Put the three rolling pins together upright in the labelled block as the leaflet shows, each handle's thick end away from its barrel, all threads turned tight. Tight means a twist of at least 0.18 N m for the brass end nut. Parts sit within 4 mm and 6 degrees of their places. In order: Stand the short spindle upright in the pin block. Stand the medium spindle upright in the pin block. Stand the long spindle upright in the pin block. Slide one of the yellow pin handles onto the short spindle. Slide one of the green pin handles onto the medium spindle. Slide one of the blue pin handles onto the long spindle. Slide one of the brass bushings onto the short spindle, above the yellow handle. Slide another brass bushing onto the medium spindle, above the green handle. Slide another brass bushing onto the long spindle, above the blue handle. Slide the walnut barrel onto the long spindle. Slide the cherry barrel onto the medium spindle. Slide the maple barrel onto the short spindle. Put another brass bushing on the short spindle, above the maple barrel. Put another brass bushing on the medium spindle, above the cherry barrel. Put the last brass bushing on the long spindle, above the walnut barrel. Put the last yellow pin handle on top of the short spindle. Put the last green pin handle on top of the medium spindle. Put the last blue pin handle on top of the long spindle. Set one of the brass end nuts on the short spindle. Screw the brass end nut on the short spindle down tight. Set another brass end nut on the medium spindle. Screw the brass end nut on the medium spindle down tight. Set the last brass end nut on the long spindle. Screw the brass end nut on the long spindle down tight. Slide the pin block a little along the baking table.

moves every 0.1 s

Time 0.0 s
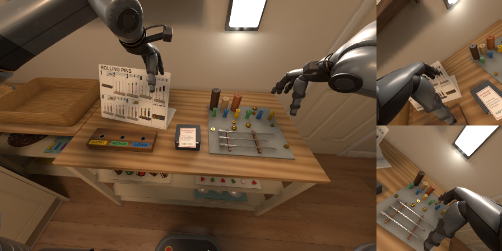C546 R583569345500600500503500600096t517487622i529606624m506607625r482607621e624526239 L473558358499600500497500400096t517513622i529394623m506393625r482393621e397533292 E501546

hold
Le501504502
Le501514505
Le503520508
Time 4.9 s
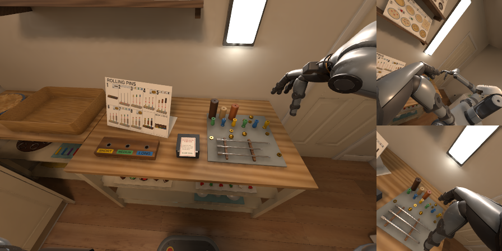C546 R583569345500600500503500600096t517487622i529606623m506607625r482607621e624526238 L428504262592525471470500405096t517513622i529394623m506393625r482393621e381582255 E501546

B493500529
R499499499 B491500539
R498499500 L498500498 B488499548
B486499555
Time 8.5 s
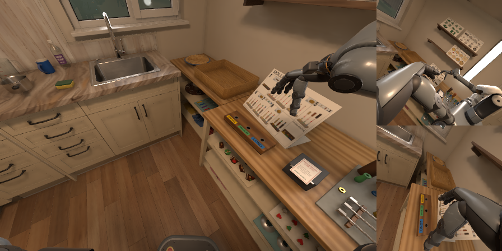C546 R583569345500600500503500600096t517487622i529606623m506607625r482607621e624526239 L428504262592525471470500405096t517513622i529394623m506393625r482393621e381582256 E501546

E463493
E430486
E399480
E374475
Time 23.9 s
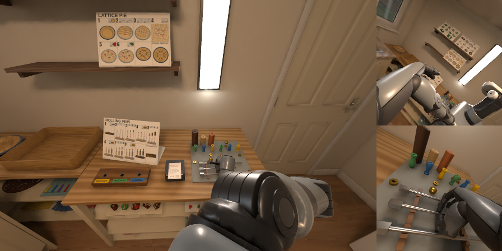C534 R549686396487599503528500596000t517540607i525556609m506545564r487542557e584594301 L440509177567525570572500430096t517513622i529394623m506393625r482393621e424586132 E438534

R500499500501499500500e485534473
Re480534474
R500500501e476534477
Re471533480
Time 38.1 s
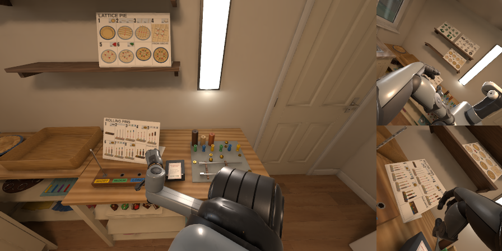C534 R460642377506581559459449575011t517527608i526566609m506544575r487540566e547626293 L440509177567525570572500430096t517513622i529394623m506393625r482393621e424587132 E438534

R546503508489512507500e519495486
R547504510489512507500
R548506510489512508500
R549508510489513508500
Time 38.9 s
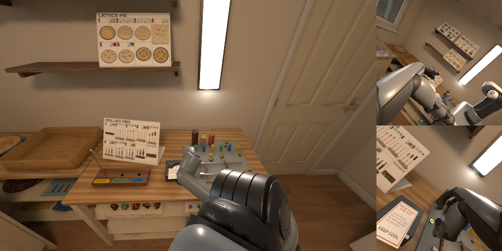C534 R502650384500596526500474596011t517527608i526566609m506544575r487540566e561621281 L440509177567525570572500430096t517513622i529394623m506393625r482393621e424587132 E438534

R549517509489512507500
R548518509490511507500
R548520508491510506500e512492496
R547522506492509506500e512492497
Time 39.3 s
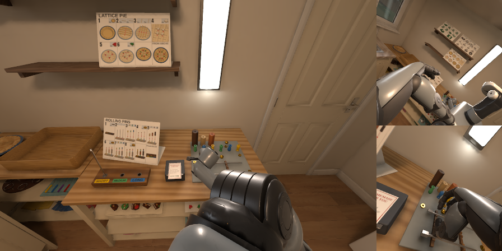C534 R524659387492599512518490598011t517527608i526566609m506544575r487540566e565618278 L440509177567525570572500430096t517513622i529394623m506393625r482393621e424587132 E438534

R547523504492509506500e511493497
R546523502493507504500e510493496
R546524499495505503500e510492494
R543523496498503502500e510491490
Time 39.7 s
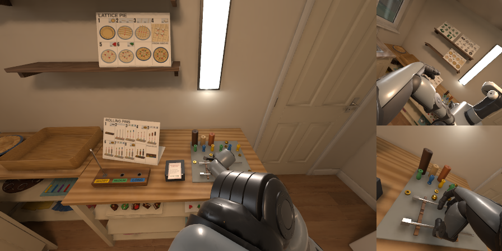C534 R544670387486599504527500596011t517527608i526566609m506544575r487540566e570615276 L440509177567525570572500430096t517513622i529394623m506393625r482393621e424587132 E438534

R539520493
R529515492
R519509494
R509504497
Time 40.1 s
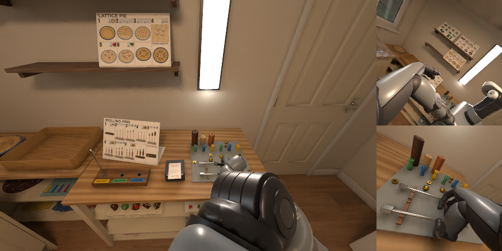C534 R555675384486599504528500596011t517527608i526566609m506544575r487540566e573612272 L440509177567525570572500430096t517513622i529394623m506393625r482393621e424587132 E438534

R502501499
hold
hold
R498510500
R495520501500500499500
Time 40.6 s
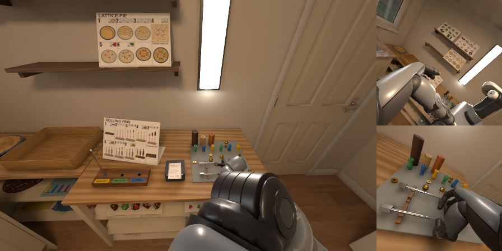C534 R555677384486599504528500596011t517527608i526566609m506544575r487540566e573613272 L440509177567525570572500430096t517513622i529394623m506393625r482393621e424587132 E438534

R495522501
R495519501
R496516501
R497513501
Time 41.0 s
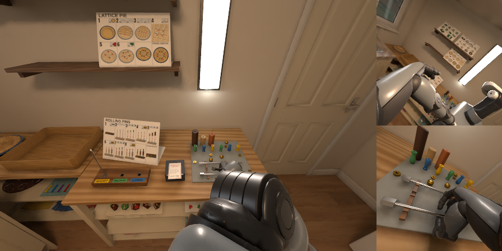C534 R553686384487599504528500596011t517527608i526566609m506544575r487540566e568616273 L440509177567525570572500431096t517513622i529394623m506393625r482393621e424587132 E438534

R498508500
hold
hold
hold
Rt500505500i499495500
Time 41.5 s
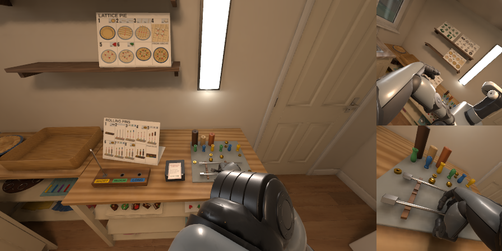C534 R552688385487599504528500596011t517527608i526565609m506544575r487540566e567617273 L440509177567525570572500431096t517513622i529394623m506393625r482393621e424587132 E438534

hold
Ri499494500
Ri499494500
Ri499494500
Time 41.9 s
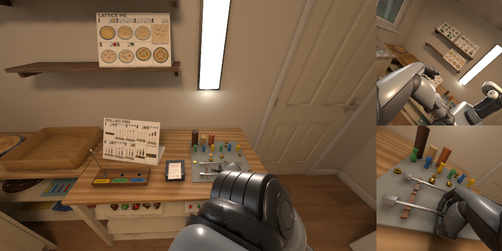C534 R552688385487599504528500596002t517532608i525558610m506544575r487540566e567617273 L440509177567525570572500431096t517513622i529394623m506393625r482393621e424587132 E438534

Rt500501500i500500499
Rt500503500i500501499
Rt500504500
Rt500505500
Rt500504500
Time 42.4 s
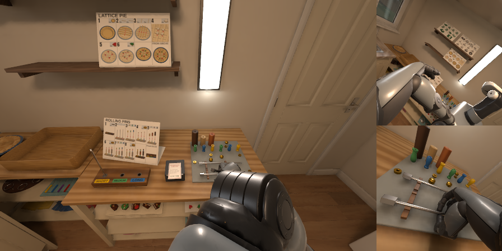C534 R552688385487599504528500596000t517536608i525559609m506544575r487540566e567617273 L440509177567525570572500430096t517513622i529394623m506393625r482393621e424587132 E438534

Rt500504500
Rt501500499i500498499
Rt501503497i500495497m500500498r500500498
Rt501506496i499492496m500500497r500500497
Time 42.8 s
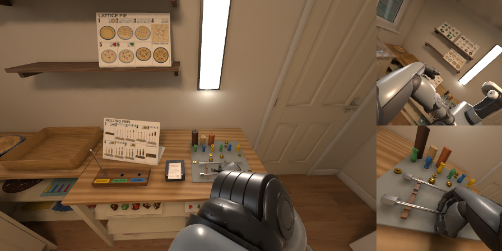C534 R552688385487599504528500596000t517538607i525558609m506544574r487540566e567617273 L440509177567525570572500431096t517513622i529394623m506393625r482393621e424587132 E438534

Rt501508496i499492496m500500497
Rm500500497r500500497
Rm500500497r500500497
Rm500500497
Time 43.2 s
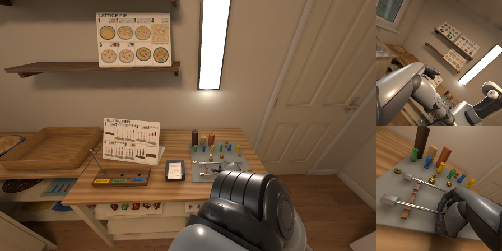C534 R552688385487599504528500596000t517539607i525556608m506544570r487540562e567617273 L440509177567525570572500431096t517513622i529394623m506393625r482393621e424587132 E438534

Rt502508496i500492496m500500497r500500497
R500495500m500500497
R500486500
R500480500m500500497r500501498
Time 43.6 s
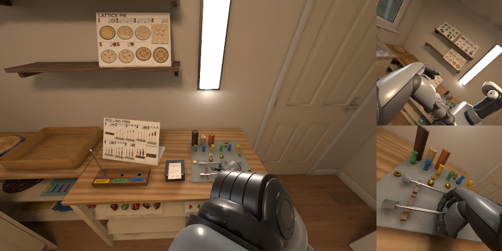C534 R552684384487599504528500596000t517539607i525556608m506544566r487540559e568616273 L440509177567525570572500431096t517513622i529394623m506393625r482393621e424587132 E438534

R500478500
R499475500499500499500
R497472501499499497500m500501498r500501499e511491503
R490468503498497493500e511492510
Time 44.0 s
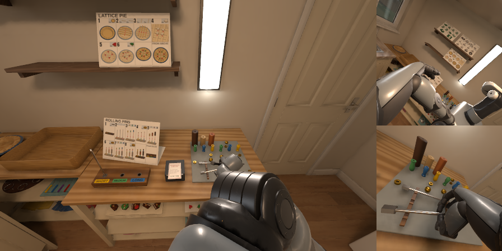C534 R551673385491600503527500596000t516539607i525556608m506545564r487542557e572613273 L440509177567525570572500430096t517513622i529394623m506393625r482393621e424587132 E438534

R479463506496496489500e508494521
R468461509494494486500
R460464510494493485500
R455470510495492486500
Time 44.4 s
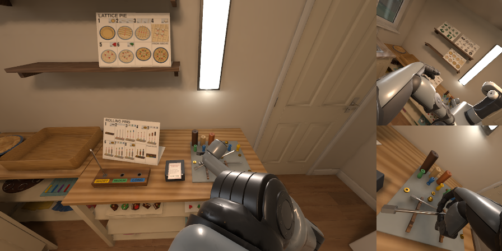C534 R537657388512599495518502598000t516539607i525556608m506545563r487542557e573612285 L440509177567525570572500431096t517513622i529394623m506393625r482393621e424587132 E438534

R453474509495491487500
R451476508496490487500
R449479507497490488500
R448483506499490489500e476497542
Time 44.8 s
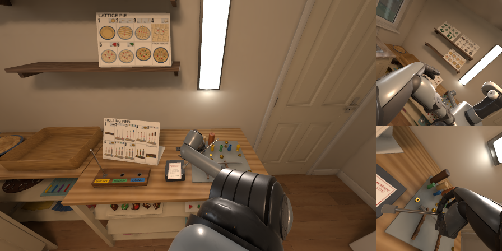C534 R516647392531595494504505600000t516539607i525556608m506545563r487542557e565612305 L440509177567525570572500431096t517513622i529394623m506393625r482393621e424587132 E438534

R448485504500489489500
R448487503501488490500
R447489502502487491500
R447490500503487491500
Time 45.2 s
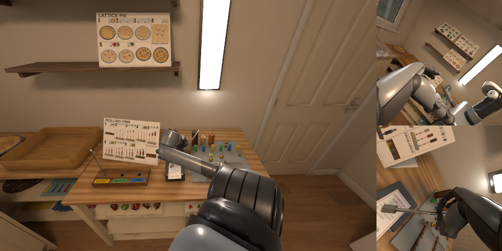C534 R494642393547588503486503599000t516539607i525556608m506545563r487542557e553611320 L440509177567525570572500431096t517513622i529394623m506393625r482393621e424587132 E438534

R447492498505487491500
R447494497507487492500
R448496496508486492500
R448497495509486493500e469496515
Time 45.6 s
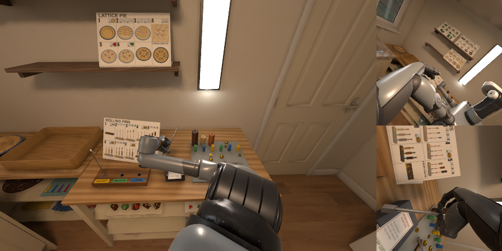C534 R471639393556580523467496594000t516539607i525556608m506545563r487542557e539610329 L440509177567525570572500431096t517513622i529394623m506393625r482393621e424587132 E438534

R449498494510487493500
R451500493510487493500
R451502492511487493500
R453502491512488494500
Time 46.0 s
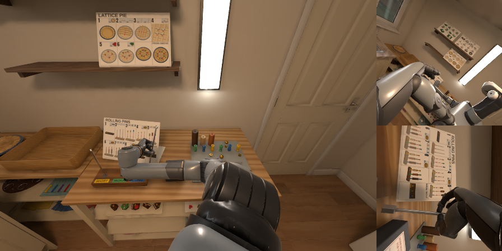C534 R449639391558567546449486585000t516539607i525556608m506545563r487542557e524609332 L440509177567525570572500431096t517513622i529394623m506393625r482393621e424587132 E438534

R454503491512488494500
R454504490513488494500
R454505490513489494500
R454506490513489493500
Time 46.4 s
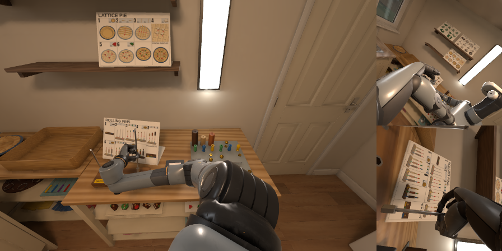C534 R428640388555549568433477571000t516539607i525556608m506545563r487542557e509609331 L440509177567525570572500431096t517513622i529394623m506393625r482393621e424587132 E438534

R453506490513489493500
R453507489513490494500
R454507490512491495500
R461505493508494496500
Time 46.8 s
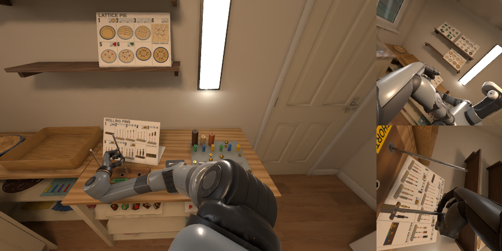C534 R407641384549529582422472556000t516539607i525556608m506545563r487542557e491607325 L440509177567525570572500431096t517513622i529394623m506393625r482393621e424587132 E438534

R472502496503497498500
R484501497
R494501499
hold
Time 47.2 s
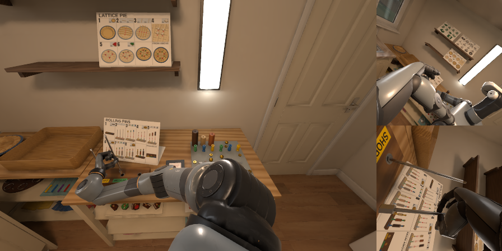C534 R401642383548528583421472555000t516539606i525555608m506545563r487542557e482605320 L440509177567525570572500431096t517513622i529394623m506393625r482393621e424587132 E438534

hold
hold
hold
R500501499501498501500
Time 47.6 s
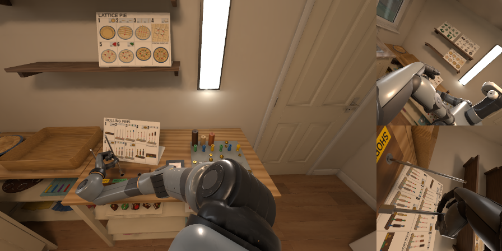C534 R401642383547528584421472554000t516539606i525555608m506545563r487542557e482605320 L440509177567525570572500431096t517513622i529394623m506393625r482393621e424587132 E438534

R500502499502495503500
R500506499503493504500
R500509499504493504500
R500509499504493503500
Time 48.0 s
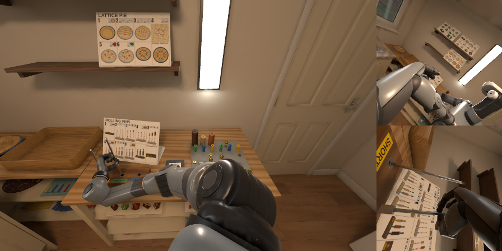C534 R400645383537526589417465544000t516539606i525555608m506545563r487542557e485607322 L440509177567525570572500430096t517513622i529394623m506393625r482393621e424587132 E438534

R500509500503494503500
R501508500502495503500t503507497r500501499
R500506499502496502500
hold
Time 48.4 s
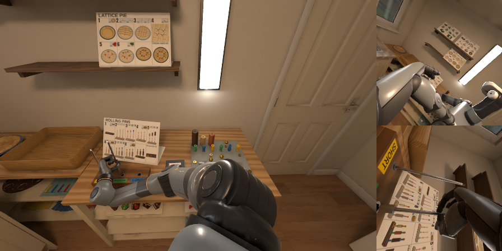C534 R400648383530523592416461537000t517539607i525555608m506545563r486543556e488608322 L440509177567525570572500430096t517513622i529394623m506393625r482393621e424587132 E438534

hold
R500500500
hold
hold
R501502500500500499500
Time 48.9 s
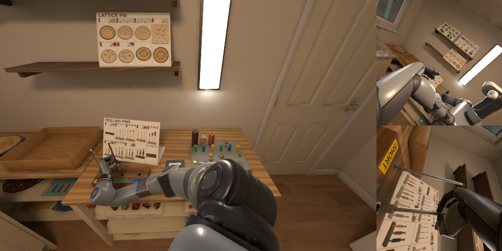C534 R400648383530523592416461537000t517539607i525555608m506545563r486543556e488608322 L440509177567525570572500431096t517513622i529394623m506393625r482393621e424587132 E438534

R501504500
R500504500500501499500
R500504500
R500503500
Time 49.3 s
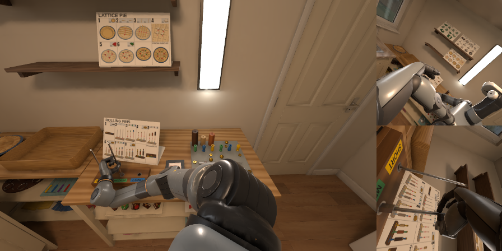C534 R401650383531523592416462538000t517539607i525555608m506545563r486543556e487608321 L440509177567525570572500431096t517513622i529394623m506393625r482393621e424587132 E438534

R500503500
Ri499492495
hold
hold
R501503500
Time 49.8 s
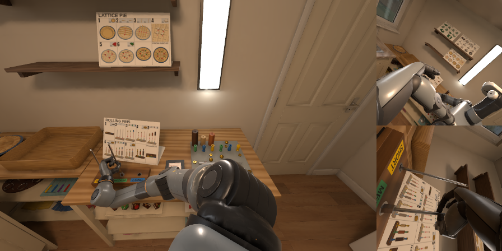C534 R400651383531523592416462538000t517539607i525555608m506545563r486543556e486608320 L440509177567525570572500431096t517513622i529394623m506393625r482393621e424587132 E438534

R501506500
R500507500
R500506500
R500506500
